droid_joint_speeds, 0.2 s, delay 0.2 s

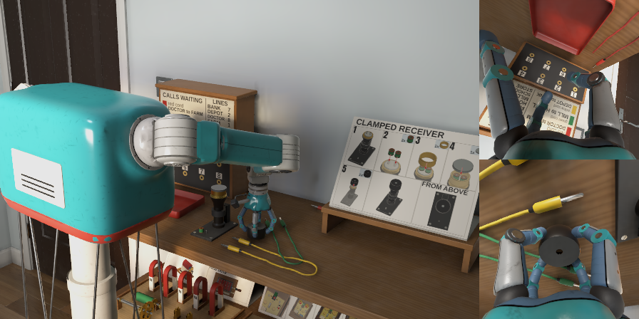R joints 70 31 -88 69 -96 66 -156, 511 -162 29, -1 1 -100, 88 48 0, 54, tips 0 -33 122, 34 0 123, 0 34 122, -33 0 122. L joints 42 62 -49 130 -146 80 -127, 473 256 204, 66 -3 -75, -71 31 -64, 36, tips 0 25 123, 95 0 110, 0 -25 123, -95 0 110. Torso joints 578. Base. Camera -809 -1094 800, 76 57 -32, 61 -79 1

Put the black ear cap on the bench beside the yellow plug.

[-0.03, -0.03, -0.01, -0.06, -0.01, -0.03, -0.03, 0.70, 0.000, 0.000, 0.000, 0.000, 0.000, 0.000, 0.000, 0.000, 0.000, 0.000, 0.000, 0.000, 0.00, 0.00, 0.00, 0.00, 0.00, 0.00, 0.00, 0.71, 0.000, 0.000, 0.000, 0.000, 0.000, 0.000, 0.000, 0.000, 0.000, 0.000, 0.000, 0.000, 0.000, 0.000, 0.000, 0.00]
